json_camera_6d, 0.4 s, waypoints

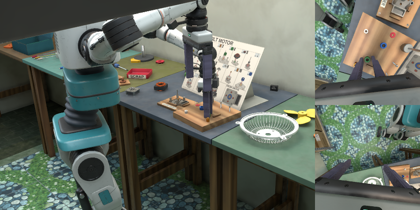R 130 -78 1316, 7 92 39, -32 -35 88, 128. L 215 34 1744, 7 92 40, 36 -39 84, 32. Base. Camera 771, -6 -92 -39
{"right": {"position": [0.130, -0.078, 1.316], "rotation": [-0.946, 0.182, -0.267, -0.316, -0.354, 0.880], "gripper": 0.128}, "left": {"position": [0.215, 0.034, 1.744], "rotation": [-0.929, -0.089, 0.360, 0.365, -0.393, 0.844], "gripper": 0.032}, "base": [0.000, 0.000, 0.000]}

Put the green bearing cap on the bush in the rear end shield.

{"right": {"position": [0.130, -0.078, 1.316], "rotation": [-0.946, 0.182, -0.267, -0.316, -0.354, 0.880], "gripper": 0.128}, "left": {"position": [0.215, 0.034, 1.744], "rotation": [-0.929, -0.087, 0.361, 0.365, -0.393, 0.844], "gripper": 0.000}, "base": [0.000, 0.000, 0.000]}
